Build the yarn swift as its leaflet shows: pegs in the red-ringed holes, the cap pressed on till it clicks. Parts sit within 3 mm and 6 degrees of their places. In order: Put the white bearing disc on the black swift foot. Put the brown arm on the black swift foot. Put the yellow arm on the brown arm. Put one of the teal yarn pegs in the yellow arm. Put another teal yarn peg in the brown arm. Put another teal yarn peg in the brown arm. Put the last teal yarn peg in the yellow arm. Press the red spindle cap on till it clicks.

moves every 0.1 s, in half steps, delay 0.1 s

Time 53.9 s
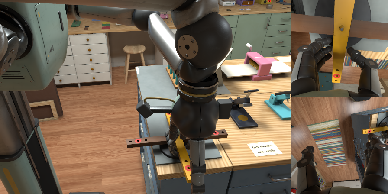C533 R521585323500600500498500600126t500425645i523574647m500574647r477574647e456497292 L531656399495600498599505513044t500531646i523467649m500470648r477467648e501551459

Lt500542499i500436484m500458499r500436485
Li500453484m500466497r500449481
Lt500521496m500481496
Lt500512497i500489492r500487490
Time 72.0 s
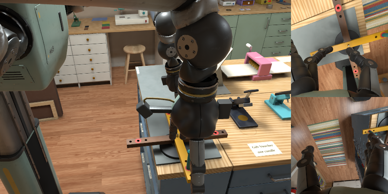C533 R521585323500600500498500600126t500425645i523574647m500574647r477574647e456497292 L535624427525597499478504402031t500525645i523397629m500476647r477398629e500525497

L500504613500482500500
L501502609498482499500
L500504611497480501500
L500504608499480502500
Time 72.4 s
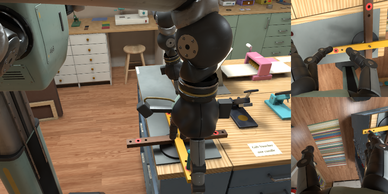C533 R521585323500600500498500600126t500425645i523574647m500574647r477574647e456497292 L536625451526597502493504400031t500525645i523397629m500476647r477398629e492526516

L500504611500480500500e458498571
L502504607500482500500e455498567
L502502607500482500500
L501504609498480499500
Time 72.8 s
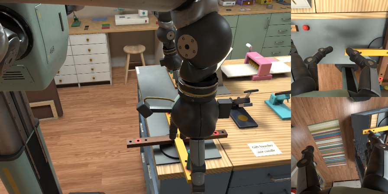C533 R521585323500600500498500600126t500425645i523574647m500574647r477574647e456497292 L537626476525597505507503400031t500525645i523397629m500476647r477398629e482526532

L501504609498480499500
L501504609500480500500
L502502607500480500500
L503502610500480500500
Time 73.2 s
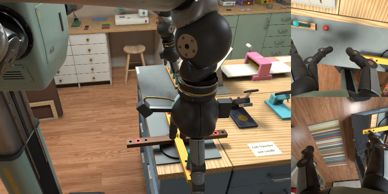C533 R521585323500600500498500600126t500425645i523574647m500574647r477574647e456497292 L538628500524597508523502403031t500525645i523397629m500476647r477398629e470529544

L502502607498482499500e459504531
L502504607499482497500
L501504609501480498500
L502504607500480500500
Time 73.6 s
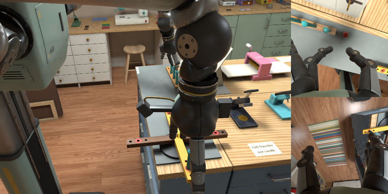C533 R521585323500600500498500600126t500425645i523574647m500574647r477574647e456497292 L539628525523597510536501407031t500525645i523397629m500476647r477398629e460531551

L501502609500480500500
L501502609500480500500
L504502608501482498500
L502504607501482498500
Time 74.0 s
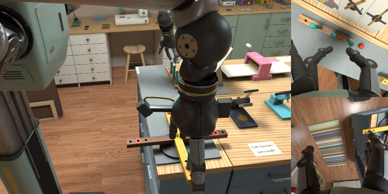C533 R521585323500600499498501600126t500425645i523574647m500574647r477574647e456497293 L540629549521597513550501413031t500525645i523397629m500476647r477398629e455534554

L501508600501482498500
L503516588501484498500
L501526549500490500500
L499530515
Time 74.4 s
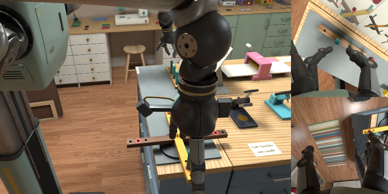C533 R521585324500600499498501600126t500425645i523574647m500574647r477574647e456497293 L540633570520597515560500420031t500525645i523397629m500476647r477398629e456536554

L498518499
hold
L496498498501500498500
hold
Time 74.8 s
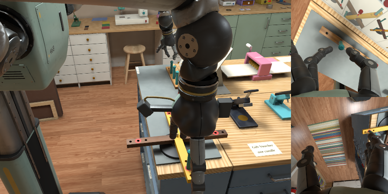C533 R521585323500600499498501600126t500425645i523574647m500574647r477574647e456497292 L540637570520597516561500421031t500525645i523397629m500476647r477398629e456537554

hold
hold
hold
L500496496
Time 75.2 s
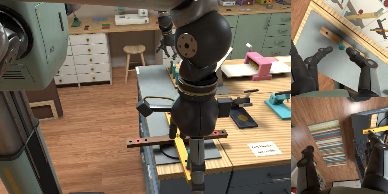C533 R521585324500600499498501600126t500425645i523574647m500574647r477574647e456497293 L540637570520597516561500421031t500525645i523397629m500476647r477398629e456537554

L498496495
hold
hold
hold
L502510496
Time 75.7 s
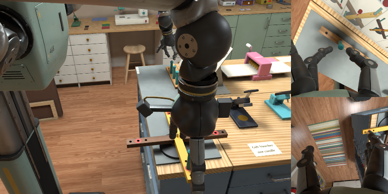C533 R521585323500600499498501600126t500425645i523574647m500574647r477574647e456497293 L540637570520597516561500421031t500525645i523397629m500476647r477398629e456537554

L505522494
L503532495
L501536498
L497534501
